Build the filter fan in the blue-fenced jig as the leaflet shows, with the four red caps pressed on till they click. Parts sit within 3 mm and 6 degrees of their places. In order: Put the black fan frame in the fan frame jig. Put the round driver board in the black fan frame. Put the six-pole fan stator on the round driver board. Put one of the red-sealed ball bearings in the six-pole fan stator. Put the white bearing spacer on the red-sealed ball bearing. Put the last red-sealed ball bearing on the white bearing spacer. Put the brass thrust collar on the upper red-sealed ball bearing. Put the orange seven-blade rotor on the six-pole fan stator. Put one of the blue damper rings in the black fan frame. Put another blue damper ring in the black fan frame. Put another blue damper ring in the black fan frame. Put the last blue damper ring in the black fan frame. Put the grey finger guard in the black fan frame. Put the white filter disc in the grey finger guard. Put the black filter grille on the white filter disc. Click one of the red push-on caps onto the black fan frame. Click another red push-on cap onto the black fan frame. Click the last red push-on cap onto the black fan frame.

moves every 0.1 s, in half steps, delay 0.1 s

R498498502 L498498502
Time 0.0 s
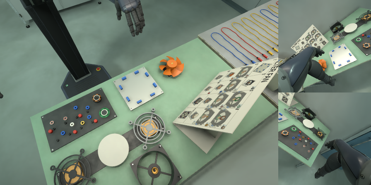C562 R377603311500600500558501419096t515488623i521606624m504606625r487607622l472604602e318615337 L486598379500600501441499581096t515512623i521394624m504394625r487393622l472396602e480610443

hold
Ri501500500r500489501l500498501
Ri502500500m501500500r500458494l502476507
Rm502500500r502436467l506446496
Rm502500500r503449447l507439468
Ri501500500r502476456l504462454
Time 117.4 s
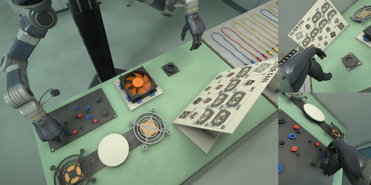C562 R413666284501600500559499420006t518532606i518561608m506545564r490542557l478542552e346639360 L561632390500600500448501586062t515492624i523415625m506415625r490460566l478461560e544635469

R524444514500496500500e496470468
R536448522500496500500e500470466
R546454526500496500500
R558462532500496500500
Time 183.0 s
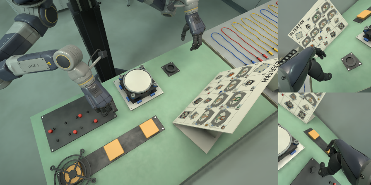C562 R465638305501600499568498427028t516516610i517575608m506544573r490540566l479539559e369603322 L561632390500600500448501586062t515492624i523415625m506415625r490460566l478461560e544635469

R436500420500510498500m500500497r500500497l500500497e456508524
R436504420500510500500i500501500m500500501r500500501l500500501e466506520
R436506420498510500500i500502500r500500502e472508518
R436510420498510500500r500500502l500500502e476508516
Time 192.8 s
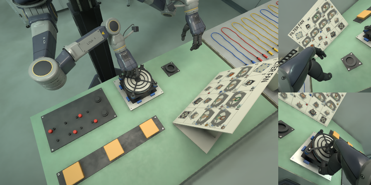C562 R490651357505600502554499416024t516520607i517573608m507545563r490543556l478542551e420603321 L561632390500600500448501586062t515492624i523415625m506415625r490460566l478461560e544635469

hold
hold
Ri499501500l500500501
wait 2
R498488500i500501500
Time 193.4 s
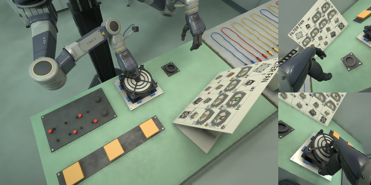C562 R490651357505600502554499416026t516519607i516575608m507544565r490542558l478541552e420603321 L561632391500600500448501586062t515492624i523415625m506415625r490460566l478461560e544635469

R496474500e500486498
R496462502i500499500m500500504r500500502l501500502e500476496
R498456502i500499500m500500506r500498503l500500503e504474498
R498460502m500500506r500499506l501499505
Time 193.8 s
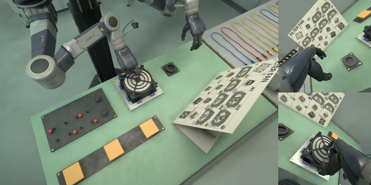C562 R490646357506600502554498416026t516519607i516576608m507544566r490541558l478541553e421600321 L561632390500600500448501586062t515492624i523415625m506415625r490460566l478461560e544635469

R498470502m500500505
R498484500l500500502
Rm500500502r500500502l500500502
Rr500500502
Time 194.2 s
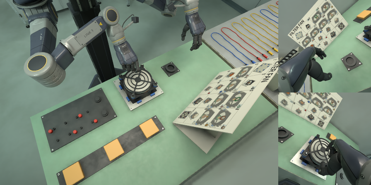C562 R490640357505600502554499416026t516519607i516575608m507544573r490540564l478540558e422597321 L561632390500600500448501586062t515492624i523415625m506415625r490460566l478461560e544635469

Rm500500501l501499502
Rl500499500
Rt500499504i500503506m499500505
R496498502t501492512i501513514m499502521
Rt501481516i505524516m498522542
Rt496473512i506525510m500555545l501500501
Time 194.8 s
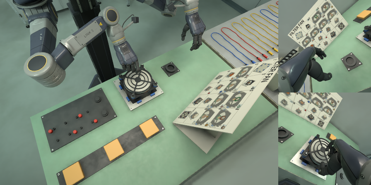C562 R490640357505600502554499416030t517517612i516580615m506543581r490540566l478539559e421597321 L561632390500600500448501586062t515492624i523415625m506415625r490460566l478461560e544635469

Rt498478505i505514503m501553529
Rt500488500i503503500m502540508
Rt501495499i502502500m501518500
hold
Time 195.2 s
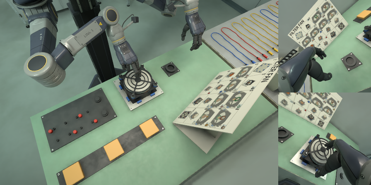C562 R490640357505600502554499416094t514490624i522604625m506594626r490540566l479539560e421597321 L561632390500600500448501586062t515492624i523415625m506415625r490460566l478461560e544635469

hold
R484496490t499505501i500493501m500496499
R468492476500498500500t500512501i500485501m500488499
R448490458500494500500t500513501i500486501e422498482
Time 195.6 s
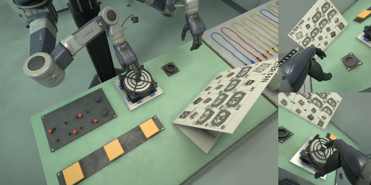C562 R489640356505600502554499416096t515489623i523604625m506605626r490540566l479539560e420597320 L561632391500600500448501586062t515492624i523415625m506415625r490460566l478461560e544635469

R430492446500494502500t500513500i500489500m500488500e392498480
R420496438500494502500t500512500i500489500m500487500e368502486
R418498434500492500500t500513500i500489500m500488500e354508502
R416496432498490502500t500513500i500489500m500488500e352512518
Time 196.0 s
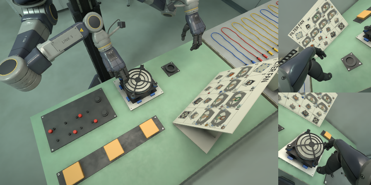C562 R475638345504600502557499418067t515505624i523586626m506589625r490540566l479539560e397597316 L561632390500600500448501586062t515492624i523415625m506415625r490460566l478461560e544635469

R416496432498490502500t500511500i500488500m500488500e356514536
R416500434500492502500t500510500i500488500m500488500e360518550
R416502432498492502500t500509500i500494500m500488500e372516564
R418508434498490502500t500509500i500494500m500495500e386520572
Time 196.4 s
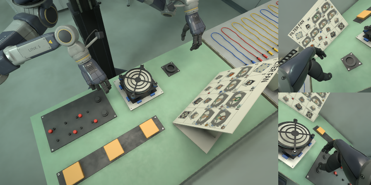C562 R457638330503600502563500422038t515519624i523571626m506574625r490540566l479539560e365600324 L561632390500600500448501586062t515492624i523415625m506415625r490460566l478461560e544635469

R420512438498492502500t500503500m500495500e406520574
R428516442498492502500t500503500
R436520448500492502500t500503499i500497499l500500499
R444528456500494502500t500502500i500500499l500500499
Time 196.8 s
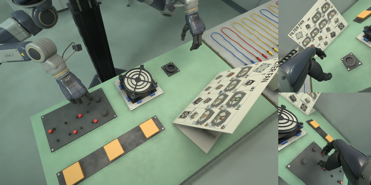C562 R440640315502600501568499427025t515526624i523566626m506566625r490540566l479539560e343604340 L561632390500600500448501586062t515492624i523415625m506415625r490460566l478461560e544635469

R454534464498496502500l500501500
R466538474498496502500i500501500l500500501
R474540480e488516522
R484538490500498500500
